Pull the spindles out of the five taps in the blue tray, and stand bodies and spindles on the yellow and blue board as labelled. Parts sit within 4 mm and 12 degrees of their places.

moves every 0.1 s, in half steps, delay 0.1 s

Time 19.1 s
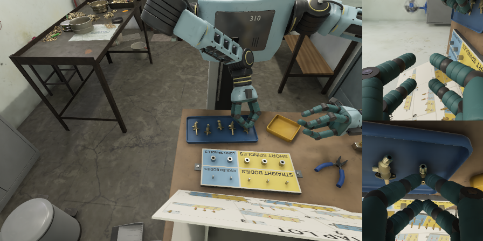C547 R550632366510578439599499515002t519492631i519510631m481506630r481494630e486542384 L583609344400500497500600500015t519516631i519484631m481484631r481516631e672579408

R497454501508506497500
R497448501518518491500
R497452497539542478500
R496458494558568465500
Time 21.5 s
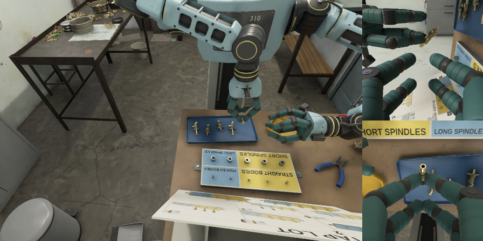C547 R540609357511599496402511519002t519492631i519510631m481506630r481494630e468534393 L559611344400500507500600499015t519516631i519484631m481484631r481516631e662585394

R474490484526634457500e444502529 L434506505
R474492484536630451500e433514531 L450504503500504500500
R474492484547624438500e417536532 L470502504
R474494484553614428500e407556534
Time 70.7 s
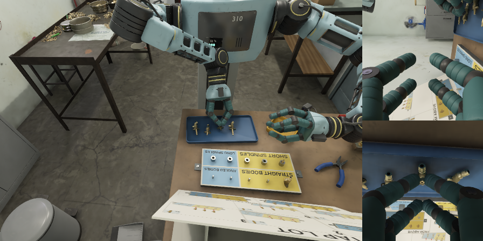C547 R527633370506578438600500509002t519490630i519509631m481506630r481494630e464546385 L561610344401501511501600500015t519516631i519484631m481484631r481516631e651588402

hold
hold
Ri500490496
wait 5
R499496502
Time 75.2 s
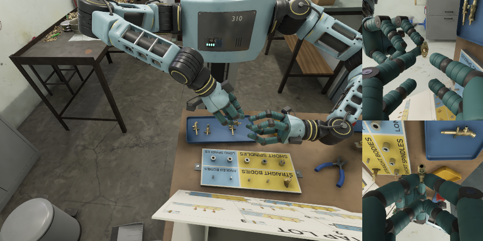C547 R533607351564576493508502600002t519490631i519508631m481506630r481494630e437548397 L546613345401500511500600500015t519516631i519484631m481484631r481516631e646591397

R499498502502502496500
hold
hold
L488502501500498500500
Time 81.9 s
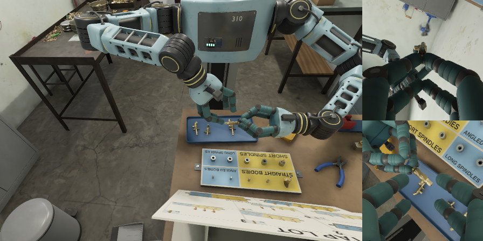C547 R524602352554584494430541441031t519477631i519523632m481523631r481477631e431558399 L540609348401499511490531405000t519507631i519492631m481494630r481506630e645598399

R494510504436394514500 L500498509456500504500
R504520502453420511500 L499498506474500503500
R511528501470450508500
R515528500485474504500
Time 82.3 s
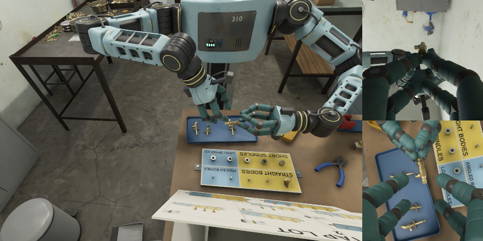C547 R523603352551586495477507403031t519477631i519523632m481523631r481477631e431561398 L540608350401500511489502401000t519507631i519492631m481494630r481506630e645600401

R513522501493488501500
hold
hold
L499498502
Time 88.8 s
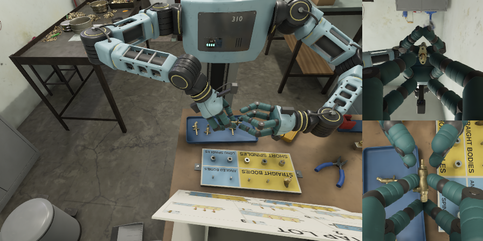C547 R528614351556583493490498401006t519490630i519512631m481505630r481495630e433567396 L540608350401499511489500401014t519515631i519485631m481485631r481514631e645600401

L524498500
L530496501
L530498501
hold
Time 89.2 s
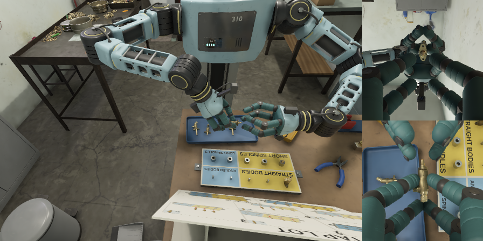C547 R528614351556583493490498401006t519490630i519512631m481505630r481495630e433567396 L543608350401499511489500401014t519515631i519485631m481485631r481515631e647599402

hold
hold
hold
R491504496t500510496i500481491 L497486501493494486500t500495500i500505500m500505500r500495500
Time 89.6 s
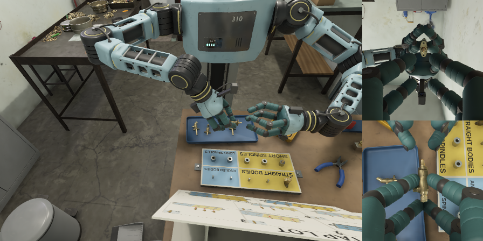C547 R528614351556583493490498401006t519490630i519512631m481505630r481495630e433567396 L546608349401499511489500401014t519515631i519485631m481485631r481515631e648598403

R479510488498502499500 L493474497486488469500
R460520477497506501500e485504513 L477472487473482444500t500495500i500505500m500505500r500495500e519460498
R443526467497510503500 L458480476464478421500t500495500i500505500m500505500r500495500e504414458
R431532459498512504500 L438500458456474405500t500495500i500505500m500505500r500495500
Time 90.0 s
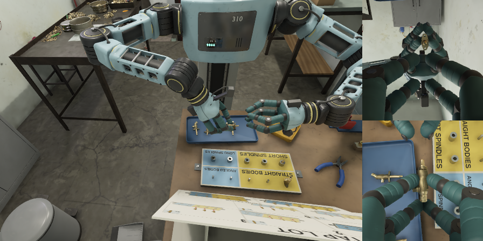C547 R525616349555583491489497401006t519490631i519512631m481505630r481495630e431568397 L544606349402518505494494400005t519510631i519489631m481490631r481510631e650594403

R424536454498514504500 L425518443452474394500t500495500i500505500m500505500r500495500
R423538453498514504500 L418532433453476388500t500498499i500503499m500503499r500497499
R424540454498516504500 L417542433453478383500t500495498i500508497m500508497r500492497
R438548462498514504500 L420552443456482380500
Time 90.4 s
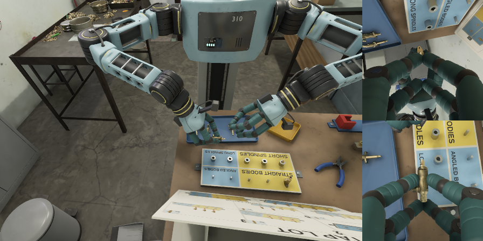C547 R514622341553584487482496402006t519490631i519512631m481505630r481495630e428570400 L532611340426566486494474404000t519506631i519493631m481493631r481507631e642580388

R454554472497514505500 L430562461462484383500i500506498m500506498r500494498
R473556483498512504500 L448560480469488400500
R488546492t500513494i500478489m500482489r500517490 L468550494477490421500
R496530498497506501500t500514493i500476487m500480488r500519488 L486532502486494449500
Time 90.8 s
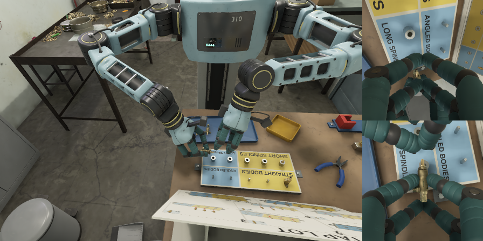C547 R506630336551585483475495403006t519490631i519512631m481505630r481495630e427573401 L523621333475591468482463409000t519506631i519493631m481494631r481506631e614569371

R502514501 L496518505t500497499m500505498r500495498
Rr500519489 L500508504497498488500
Rt500514494 Li500505498
hold
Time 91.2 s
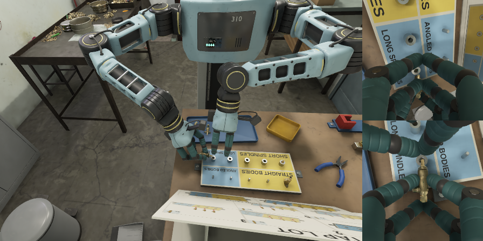C547 R506633336550584481473494404006t519490630i519512631m481505630r481495630e427574401 L522624333491593463478462410000t519506631i519493631m481494631r481506631e602567368

Lm500504498r500496498
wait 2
L504500502
R504498502 L505500503t500498499
Li500504498m500504498r500496498
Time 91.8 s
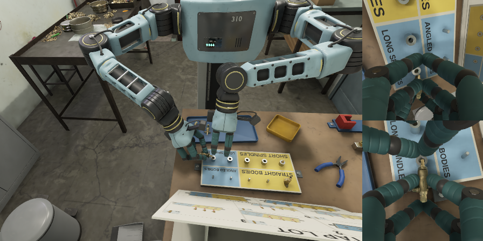C547 R506633336550584481473494404006t519490631i519511631m481505630r481495630e426574401 L522624333492593463477462410000t519506631i519493631m481494631r481506631e601567368

hold
hold
hold
R504500502501500503500 L501506503i500504498
R506502501500498504500 L500514504
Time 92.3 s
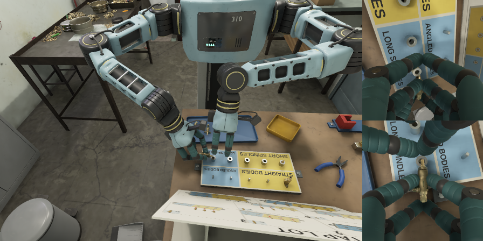C547 R506633336550584481473494404006t519490631i519511631m481505630r481495630e427574401 L522624334492593463477462410000t519506631i519493631m481494631r481506631e602567368

R506504501 L500520504500502500500
R506504501 L500522504t500498498
R504504502 L498520504
L500518504
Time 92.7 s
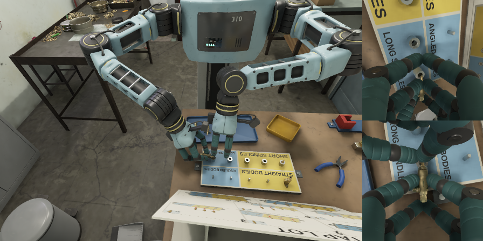C547 R507634336549585482474494404006t519490631i519511631m481505630r481495630e428574400 L522627334491593463477462410000t519506631i519493631m481494631r481506631e602568368

L500514504m500503498r500497498
L502510505i500503498
L504508506
R504500502 L504508506
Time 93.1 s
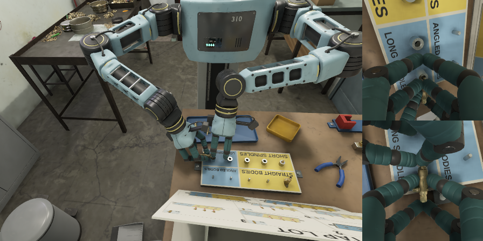C547 R507634336549585482474494404006t519490631i519511631m481505630r481495630e428574400 L522630334491593463477462410000t519507630i519494631m481494631r481507631e601569368

L504512506
R502502501 L502516505
R501502503 L502520505
R502504501 L501524503m500503499
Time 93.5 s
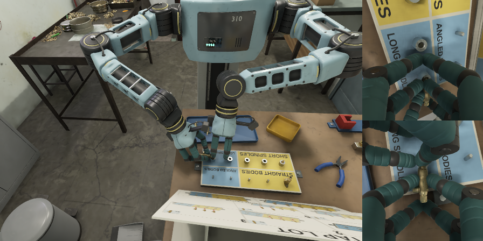C547 R507634336549585481474494404006t519490631i519511631m481505630r481495630e428574400 L522631335491592463477462410000t519506630i519493630m481494630r481508630e602570368

L502528501m500503499r500494499e492506498
R502506501t500516492i500473484m500478485r500522486 L502532501r500493499
Rt500518491i500470482m500475483r500525484
Rt500520489i500467479m500472480r500528481 L500530500
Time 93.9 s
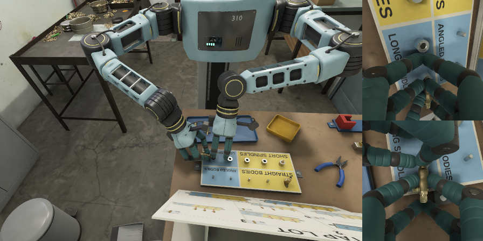C547 R508634336549585481474493404005t519490630i519512631m481505630r481495630e428574400 L522631335489592462478460411000t519506630i519493630m481496630r481510630e602570368

Rt500522488i500464475m500469477r500531477 L500530500504500495500m500502499r500492499
Lm500503499
R500506500
hold
hold
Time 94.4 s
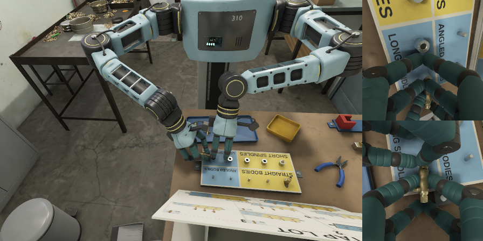C547 R508634336549585481474493404005t519491630i519512631m481505630r481495630e428575400 L522632335488592462479460411000t519506630i519493630m481496629r481510629e603570368

L500530500
L500532500
Lr500491500
R497506501
R492506503
R488506503
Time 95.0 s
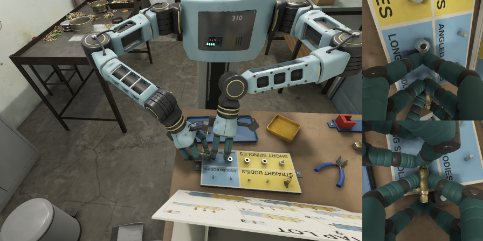C547 R508634336549585481474493404005t519491630i519512631m481505630r481495630e428575400 L522632335488592462479460411000t519506630i519493630m481496630r481510629e603570368

R483508503
R480506504
hold
L500532500
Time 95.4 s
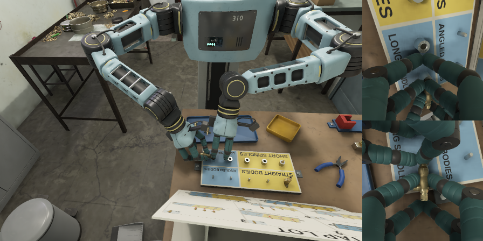C547 R506635336548585481474493404005t520491630i519511631m481505630r481495630e427575401 L522632335488592462479460411000t519506630i519493630m481496630r481510629e603570368

R493506501
hold
hold
R501506498
R505506498
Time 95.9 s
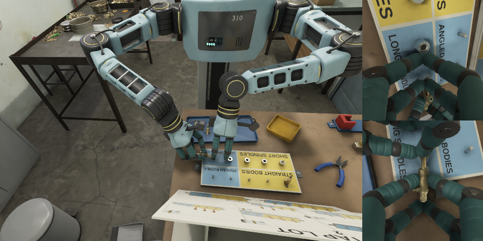C547 R505635337549585481474493404005t519491630i519511631m481505630r481495630e426575402 L522632335488592462479460411000t519506630i519493630m481496630r481510629e603570368

R508504497
R511504496
hold
L497528501
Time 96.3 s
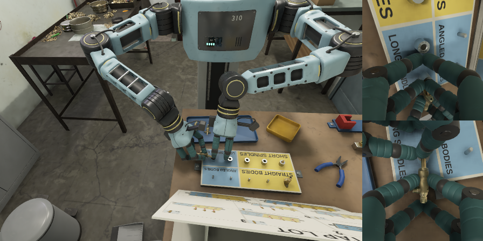C547 R506635337549585481473494404005t519491630i519511631m481505630r481495630e427575401 L522632335488592462479460411000t519506630i519493630m481496630r481510629e603570368

R508504497e505492494 L497520501t500498500
R508502497 L497510501
R508500497 L497500501
R507498499 L497492501t500499499i500503499
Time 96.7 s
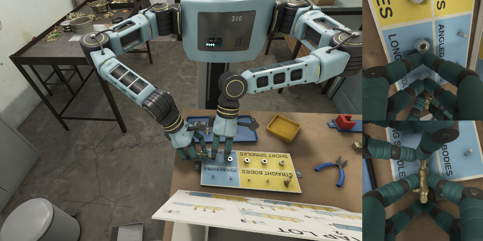C547 R506635336549585481474494404005t519491630i519511631m481505630r481495630e427574401 L522631335489592462478461411000t519506631i519493630m481496630r481509630e603570368

L499484502t500502499i500500499m500499500r500495499
L500478504t500507500i500494500m500494500r500502500
R501496503 L503470503t500510501i500490501m500491501r500507500
R501494503 L507464503
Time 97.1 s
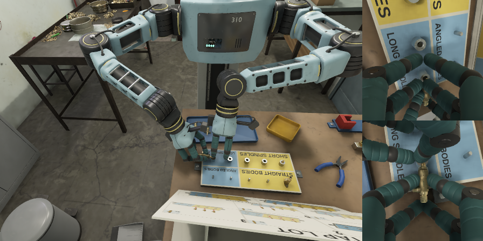C547 R507635336549585482474494404005t519491630i519511631m481505630r481495630e427573400 L522629335491593464477462410003t519510630i519491630m481492630r481508631e602569368

R501488503 L513460500499500502500m500494501
R501482503i501464474 L519458498503498508500t500501500m500497500
R503468503498500495500 L527454495509490533500i500499500
R506454507497500488500 L534450494515480562500
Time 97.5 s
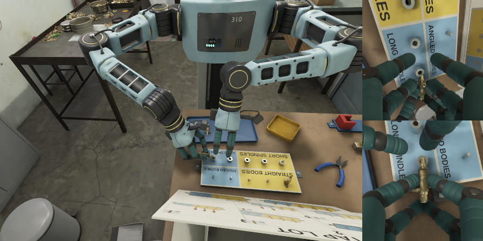C547 R506633336549585481474494404005t519491630i519511631m481505630r481495630e427573401 L524623335489593464478462410017t519517631i519484631m481485631r481514631e604566368

R519450520495500482500 L542450495526472587500t500499500i500501500
R532454535496500480500 L546452501537468601500e653554564
R543464546495500478500 L548458516548468606500
R546468552495500478500 L548466529556472608500
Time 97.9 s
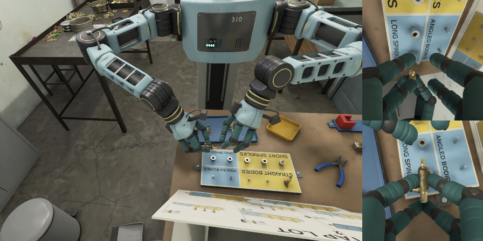C547 R510625339556580479473494404005t519491630i519511631m481505630r481495630e425572403 L529616334454585473506473404015t519516631i519484631m481485631r481515631e623571374

R547470555495498478500 L548474540564476605500
R549470556496498480500 L546478543570482601500
R549470556496498485500 L546480543578490598500
R548472553498500490500 L544482543581496592500
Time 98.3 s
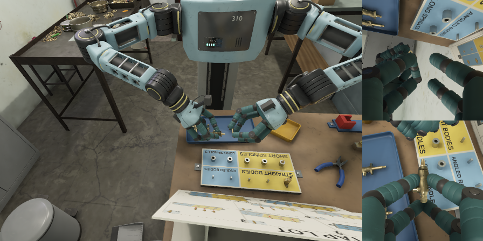C547 R517620347564573477473494404005t519491630i519511631m481505630r481495630e422572407 L534611341417555490522515404015t519516631i519485631m481485631r481515631e642581388

R545474550 L542484537578502585500
R540476543 L536486532567506573500
R528484531 L525488523546506552500
hold
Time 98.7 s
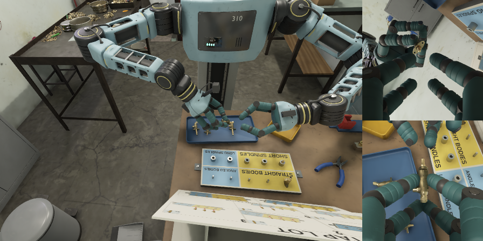C547 R524616355566571477472494404005t519491630i519511631m481505630r481495630e422571407 L540608347401516505506558419015t519516631i519485631m481485631r481515631e648592399

R505496509t499521489i501464474 L504496506511504514500
hold
hold
hold
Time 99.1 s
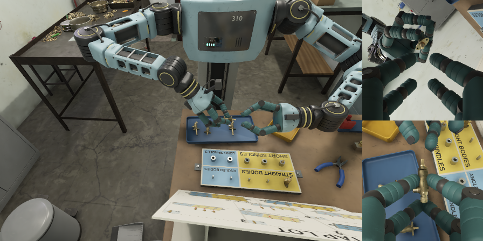C547 R525616356566571477472495404005t518490630i519511631m481505630r481495630e422570406 L541607348401507508499564424015t519516631i519485631m481485631r481515631e647595401

L491504505502498505500
L483508508503496508500
L475510511502496510500
L473510510
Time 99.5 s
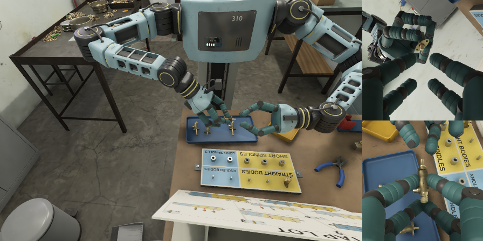C547 R525616356567571477473495404005t518490630i519511631m481505630r481495630e422570406 L540608349400504507497565424015t519516631i519485631m481485631r481515631e647597401

L476506509
L479506508
hold
hold
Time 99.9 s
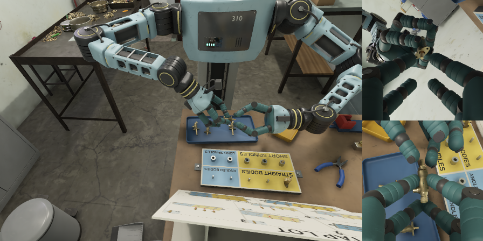C547 R525616356567571477473495404005t518490630i519511631m481505630r481495630e422570406 L536609350400502506497565424015t519516631i519485631m481485631r481515631e645599400

hold
hold
Lt500495500i500505500m500505500r500495500
hold
Lt500495500i500505500r500495500
